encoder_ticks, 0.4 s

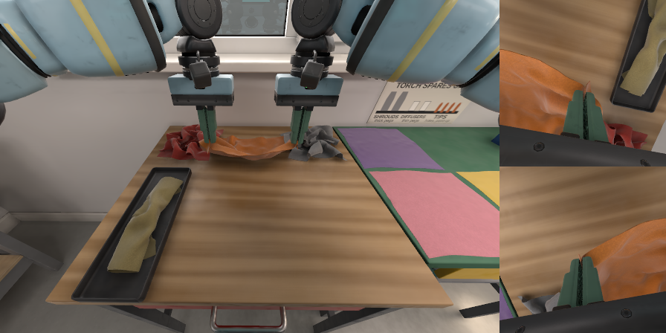R joints 146 20 -91 73 111 -104 57, 572 -105 942, -11 1 -99, 2 100 1, 3. L joints 149 16 -97 69 115 -102 54, 577 88 941, -12 1 -99, 1 100 1, 2. Torso joints 242. Base. Head 0 42. Camera 247 0 1148, 74 0 -67, 0 -100 0
3708,2270,1018,2876,3315,864,2695,3,3743,2225,948,2832,3362,892,2662,2,242,0,0,2048,2047,2526

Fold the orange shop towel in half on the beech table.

3755,2256,1049,2855,3361,801,2717,6,3796,2228,970,2823,3407,832,2673,0,242,0,0,2048,2047,2526
